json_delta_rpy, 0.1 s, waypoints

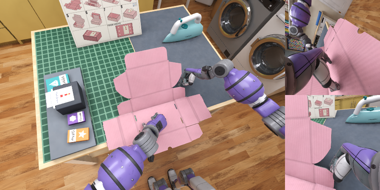R 519 -123 37, -24 59 -77, 94 -5 -33, 0, tips 21 44 80, 18 47 124, 6 44 74, -10 40 66. L 385 84 14, 52 9 -85, -18 98 -1, 49, tips 11 -3 124, 12 -89 125, 6 -44 73, -10 -41 65. Base. Camera 222 236 719, 40 -19 -90, -32 -95 6

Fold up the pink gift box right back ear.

{"right": {"position": {"x": -11.5, "y": 2.7, "z": 9.2}, "rotation": {"roll": 1.5, "pitch": -0.9, "yaw": 1.4}, "thumb": {"thumb_x": 0.0, "thumb_y": 0.6, "thumb_z": 0.3}, "index": {"index_x": -0.4, "index_y": 0.3, "index_z": -0.4}, "middle": {"middle_x": -0.1, "middle_y": -0.2, "middle_z": 0.4}, "ring": {"ring_x": 0.3, "ring_y": 0.0, "ring_z": 0.9}}, "left": {"position": {"x": 0.9, "y": 2.2, "z": -5.9}, "rotation": {"roll": -0.9, "pitch": 6.9, "yaw": 0.4}, "grip": 0.53, "thumb": {"thumb_x": 3.6, "thumb_y": 1.4, "thumb_z": 0.2}, "index": {"index_x": 2.2, "index_y": -2.7, "index_z": 0.1}, "middle": {"middle_x": 0.0, "middle_y": 0.0, "middle_z": -0.1}, "ring": {"ring_x": 0.0, "ring_y": 0.2, "ring_z": -1.8}}, "base": {"forward": 0.0, "left": -0.3, "turn_left": 0.0}}
